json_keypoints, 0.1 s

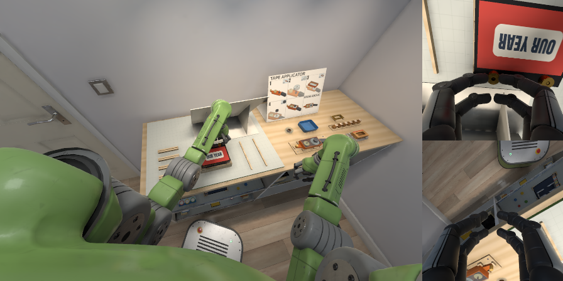R 472 -325 92, 0 0 -100, 6 100 0, 15, tips 19 -15 146, 18 16 147, -18 15 147, -18 -16 146. L 555 109 77, -1 0 -100, -57 82 0, 14, tips 18 16 130, 18 -14 131, -18 -9 129, -18 10 129. Base. Head 16 54. Camera 104 20 744, 56 16 -81, 28 -96 0
{"right": {"points": [472.6, -325.8, 212.2, 471.1, -342.7, 92.2, 473.2, -308.3, 92.3], "thumb": [18.5, -15.0, 146.5], "index": [18.4, 15.6, 146.6], "middle": [-18.4, 15.1, 146.5], "ring": [-18.4, -15.7, 146.2]}, "left": {"points": [555.8, 108.8, 197.2, 545.4, 123.0, 77.3, 564.9, 94.7, 77.1], "thumb": [18.4, 16.1, 130.4], "index": [18.4, -14.3, 130.9], "middle": [-18.4, -9.4, 128.6], "ring": [-18.4, 9.8, 128.5]}, "base": [0.0, 0.0, 0.000], "head": [0.285, 0.950]}

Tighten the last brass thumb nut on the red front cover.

{"right": {"points": [472.5, -325.5, 212.2, 470.9, -342.6, 92.2, 473.1, -308.1, 92.2], "thumb": [18.5, -14.8, 146.1], "index": [18.4, 14.9, 146.5], "middle": [-18.4, 14.9, 146.2]}, "left": {"points": [558.2, 99.9, 197.5, 556.6, 110.6, 77.5, 558.5, 90.2, 77.4], "thumb": [18.4, 13.1, 129.4], "index": [18.4, -8.7, 127.9], "middle": [-18.4, -9.4, 127.6], "ring": [-18.4, 9.1, 128.4]}}
